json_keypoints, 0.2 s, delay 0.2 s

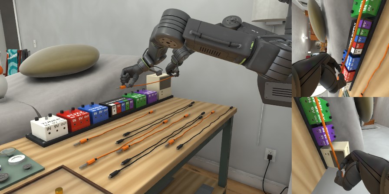R 627 -175 937, -1 -64 -77, 100 -2 0, 0, tips 15 30 90, 16 45 92, 6 36 57, -8 35 50, -18 34 45. L 639 237 938, 3 64 -77, -100 5 0, 0, tips 14 -30 91, 16 -45 92, 5 -37 56, -8 -35 51, -18 -34 45. Base. Camera -12 930 1135, 59 -77 -25, -79 -61 -1
{"right": {"points": [628.0, -97.8, 1029.3, 616.5, -174.8, 937.4, 636.5, -175.1, 937.3], "thumb": [14.6, 30.1, 90.5], "index": [15.6, 45.4, 91.9], "middle": [5.6, 36.4, 56.8], "ring": [-8.1, 35.3, 50.0], "little": [-17.7, 33.7, 45.3]}, "left": {"points": [635.3, 160.5, 1029.7, 629.2, 238.0, 937.8, 649.2, 237.0, 937.7], "thumb": [14.4, -30.1, 90.6], "index": [15.6, -45.5, 92.0], "middle": [5.4, -37.3, 56.5], "ring": [-7.9, -34.6, 50.6], "little": [-17.6, -33.8, 45.5]}, "base": [0.0, 0.0, 0.000]}

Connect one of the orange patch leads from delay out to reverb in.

{"right": {"points": [622.9, -92.9, 1028.8, 618.8, -170.7, 937.0, 638.7, -169.1, 936.9], "thumb": [14.7, 33.1, 89.3], "index": [16.6, 41.8, 89.9], "middle": [5.5, 37.0, 56.5], "ring": [-8.2, 35.4, 50.0], "little": [-17.4, 33.6, 45.4]}, "left": {"points": [627.4, 133.2, 1029.0, 628.6, 210.8, 937.0, 648.4, 207.9, 936.9], "thumb": [14.5, -33.2, 89.4], "index": [16.4, -41.8, 90.0], "middle": [5.5, -37.4, 56.2], "ring": [-8.0, -34.6, 50.7], "little": [-17.3, -34.1, 45.5]}}
